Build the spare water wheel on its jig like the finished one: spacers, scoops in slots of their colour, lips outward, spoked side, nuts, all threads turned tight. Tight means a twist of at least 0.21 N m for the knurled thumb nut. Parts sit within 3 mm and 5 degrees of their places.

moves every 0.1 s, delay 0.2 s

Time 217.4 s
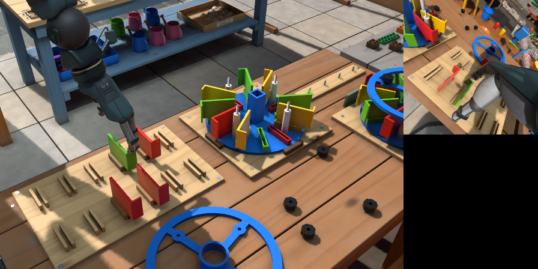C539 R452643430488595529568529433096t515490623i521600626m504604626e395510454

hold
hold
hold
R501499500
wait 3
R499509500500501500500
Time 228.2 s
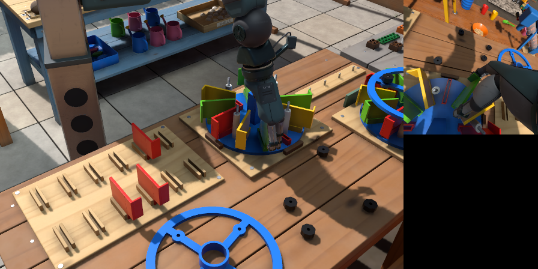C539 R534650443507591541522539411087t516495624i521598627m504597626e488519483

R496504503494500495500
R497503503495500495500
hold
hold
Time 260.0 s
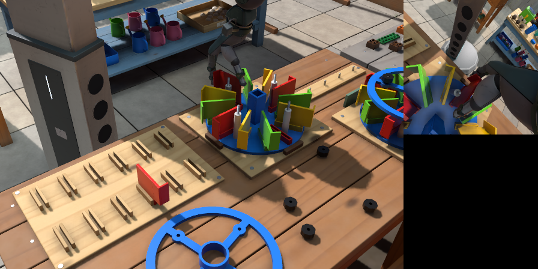C539 R513650489522593469434537565087t515495625i521597626m504596626e476523520

R501504499501500501500
R502504498503500504500
R504505497504500506500
R505505497504500507500
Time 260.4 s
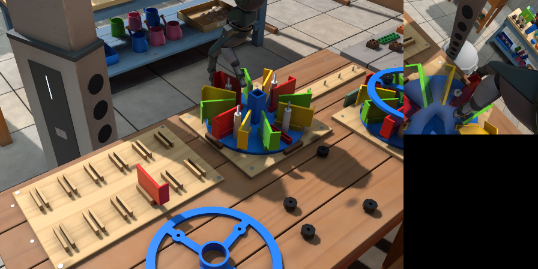C539 R513651489521593470434537565087t515495625i521597626m504596626e476524520

R504503498503500505500
hold
R501501500500500501500
hold
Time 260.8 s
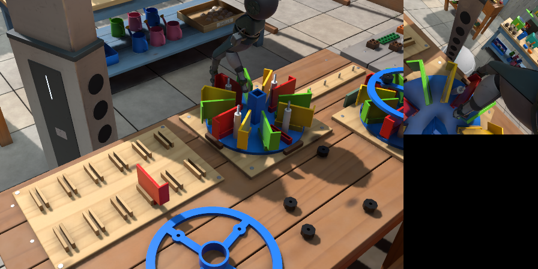C539 R514653488513596475431527567087t515495625i521598626m504597626e479531518

hold
Rt500508501i500492501m500498500
Rt499500500i499500500m500500501
Rt500498500i500502500m500502500
Rt500496500i500504500m500504500
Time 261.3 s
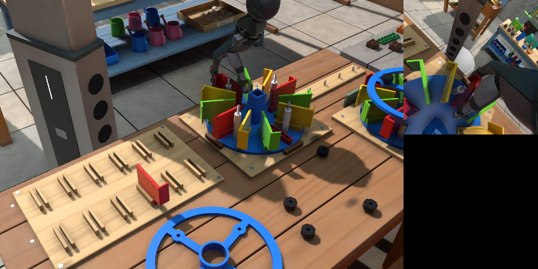C539 R514653488512596476431526568088t515495624i521598626m504597626e479531518

Rm500504500
R500500501m500503500
Rt500499500i500501500
hold
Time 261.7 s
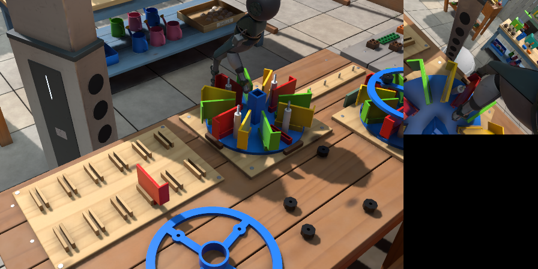C539 R515653488512596475431526568095t516491624i521601626m504601626e479531518

R500499499500500500500
R500496499i500499500m500502500
R500487500i500501500
R500475501m500502499
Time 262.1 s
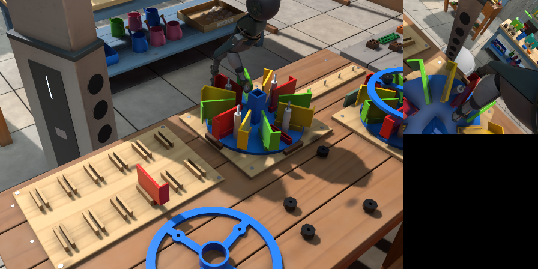C539 R515652488512596475431526567096t516490624i521602625m504602626e479531518

R502463502
R506455504500499500500i500501500
R517458509500496500500
R529472516500493500500
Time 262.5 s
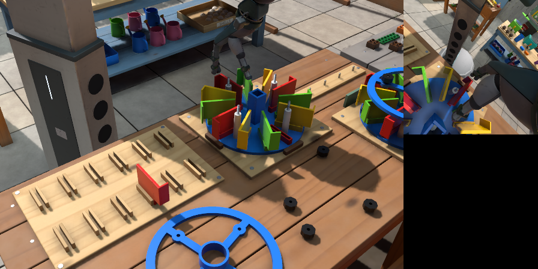C539 R516638489513596475431527567096t516490624i521603625m504604625e476522522

R533486519500492501500
R527495517500494501500
R516499510500496500500
R506500504
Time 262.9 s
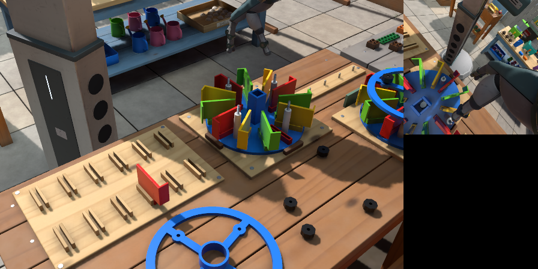C539 R527630495514596477425526561096t516490624i521603625m504604625e478521526

hold
R500500499
hold
R500500500
hold
R500500500 B497500498
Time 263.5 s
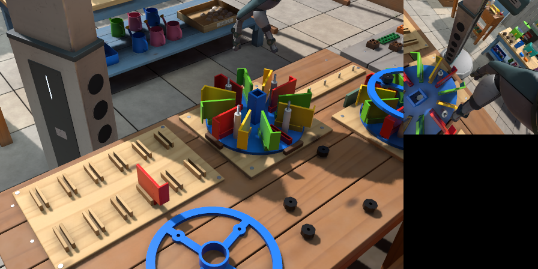C539 R530630497515596477423526559096t516490624i521603625m504604625e480522528

B489500490
B476500478
R498500497 B463501466
B453502455
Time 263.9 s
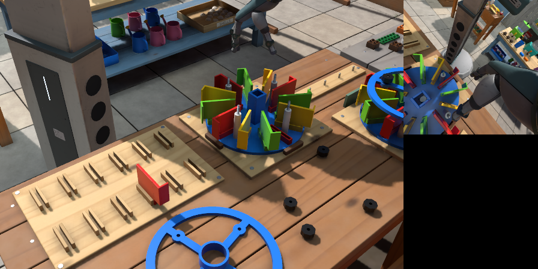C539 R528630493515596476424526560096t516490624i521603625m504604625e479522526

B445503448
R498499498 B439503444
B435503442
B435504440
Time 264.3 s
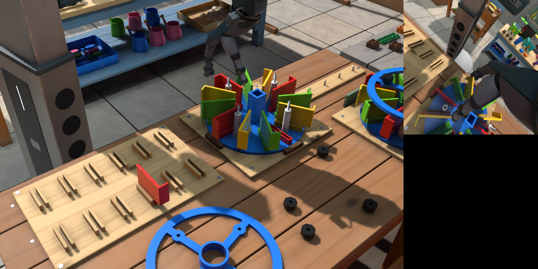C539 R506630459511596475433526570096t516490624i521603625m504604625e465522502

R500500500 B436504440
B441503446
B448502454
B457502461
